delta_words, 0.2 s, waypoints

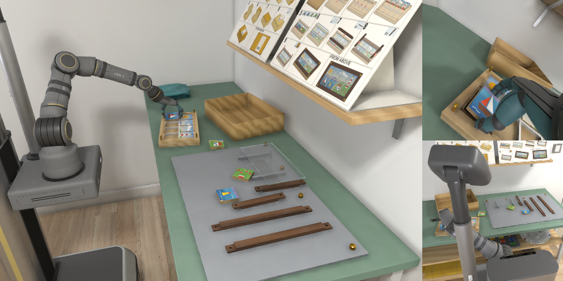R -204 589 1428, -2 98 21, 100 0 9, 58, tips 13 5 104, 18 75 105, 3 75 105. Base. Camera 631, -1 45 89, 100 3 0

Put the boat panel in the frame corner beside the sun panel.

R right 0 open 7t500496500i500504500m500502500 B500500500
